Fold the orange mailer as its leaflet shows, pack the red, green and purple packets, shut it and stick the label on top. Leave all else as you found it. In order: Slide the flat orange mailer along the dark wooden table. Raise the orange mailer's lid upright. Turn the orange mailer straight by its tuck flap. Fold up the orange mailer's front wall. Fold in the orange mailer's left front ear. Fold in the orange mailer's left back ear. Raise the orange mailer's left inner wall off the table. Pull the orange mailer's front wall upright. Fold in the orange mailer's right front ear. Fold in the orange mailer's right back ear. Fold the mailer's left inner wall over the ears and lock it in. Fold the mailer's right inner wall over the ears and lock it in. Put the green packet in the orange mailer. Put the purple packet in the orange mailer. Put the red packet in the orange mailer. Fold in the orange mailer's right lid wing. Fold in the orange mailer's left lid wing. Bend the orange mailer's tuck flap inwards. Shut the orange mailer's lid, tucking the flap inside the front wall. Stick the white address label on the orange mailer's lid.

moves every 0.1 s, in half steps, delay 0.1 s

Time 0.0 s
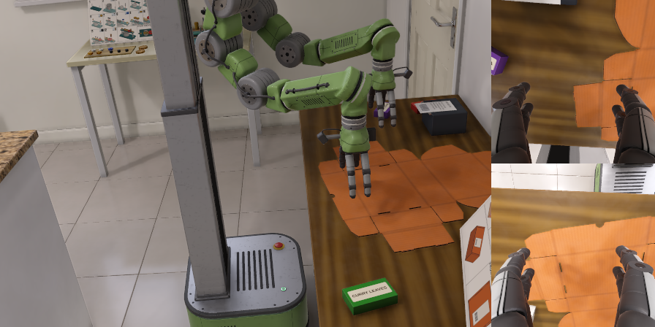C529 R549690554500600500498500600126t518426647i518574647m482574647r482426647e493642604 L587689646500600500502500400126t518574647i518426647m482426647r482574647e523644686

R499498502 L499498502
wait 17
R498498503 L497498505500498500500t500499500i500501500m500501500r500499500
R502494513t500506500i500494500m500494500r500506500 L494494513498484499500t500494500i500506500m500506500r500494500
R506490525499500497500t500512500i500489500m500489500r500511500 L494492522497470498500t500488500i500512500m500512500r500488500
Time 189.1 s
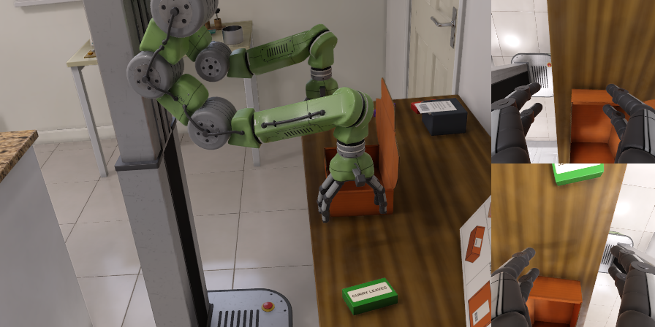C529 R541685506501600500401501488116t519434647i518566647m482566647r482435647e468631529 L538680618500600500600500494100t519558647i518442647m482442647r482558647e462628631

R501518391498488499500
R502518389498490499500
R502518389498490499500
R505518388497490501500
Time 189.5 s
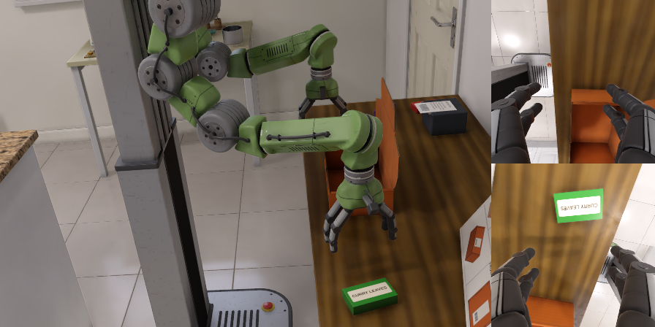C529 R542689487501600500402501481116t519434647i518566647m482566647r482435647e474631524 L538681617500600500600500494100t519558647i518442647m482442647r482558647e462628631

R504516394497490501500
R501508433
R500502474
hold
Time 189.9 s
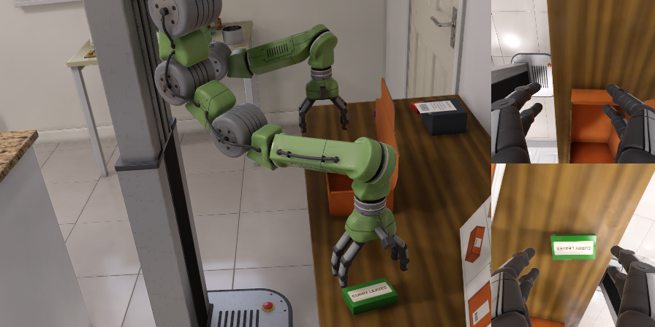C529 R543692467500600501403500474116t519434647i518566647m482566647r482435647e482629515 L538681617500600500600500494100t519558647i518442647m482442647r482558647e462628631

R500496504498500499500
hold
R499498502
R499498502
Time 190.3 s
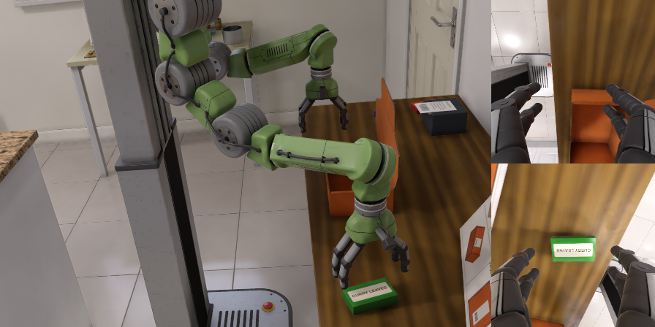C529 R543692467501600500403500474116t519434647i518566647m482566647r482435647e482629515 L538680617500600500600500494100t519558647i518442647m482442647r482558647e462628631

hold
hold
hold
R498530503500502500500t500503500i500498500m500497500r500502500
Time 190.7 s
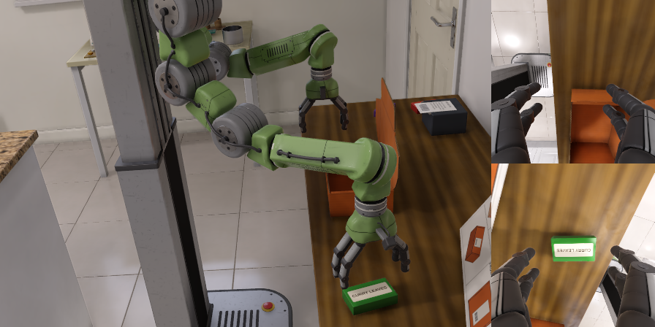C529 R543692467501600500403500474116t519434647i518566647m482566647r482435647e482629515 L538681617500600500600500494100t519558647i518442647m482442647r482558647e462628631

R501560503t500507501i500492502m500491502r500508502
R501568503500502500500t500502500i500499500m500498500r500501500
R499556502t500498499m500502499r500498499
R497546501m500504499
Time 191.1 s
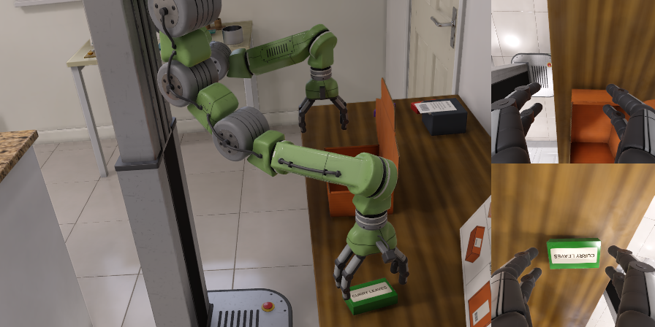C529 R543703467500600500403500476108t519438647i518562648m482561647r482438648e483632514 L538681617500600500600500494100t519558647i518442647m482442647r482558647e462628631

R497536501i500502499
R499520502
hold
R499498502
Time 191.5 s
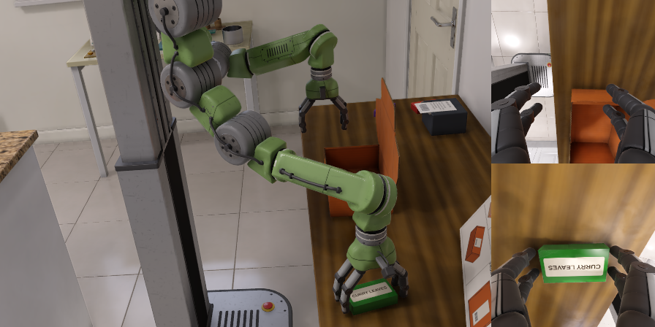C529 R543709467500600500403500476113t519435646i518565647m482565647r482435646e483634514 L538680617500600500600500494100t519558647i518442647m482442647r482558647e462628631

hold
Rt500505500i500497500m500497500r500504500
Rt500510500i500492500m500492500r500509500
Rt500512500i500488500m500488500r500512500
Rt500502501i500496501m500496501r500505501
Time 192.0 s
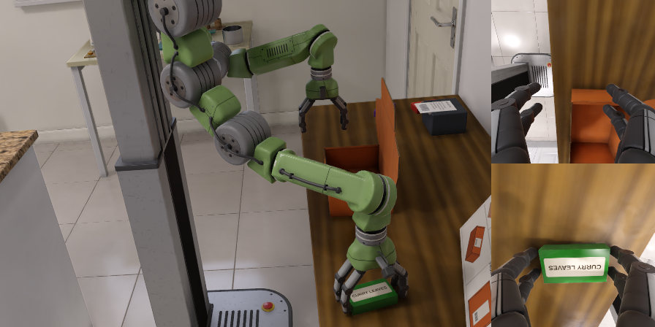C529 R543709467500600500403500476102t518442646i518560647m482560647r482441646e483634514 L538681617500600500600500494100t519558647i518442647m482442647r482558647e462628631

Rt500504502i500492502m500492502r500508502
Rt500508502i500488502m500488502r500512502
Ri500487501m500487501
Rt500507500r500512501
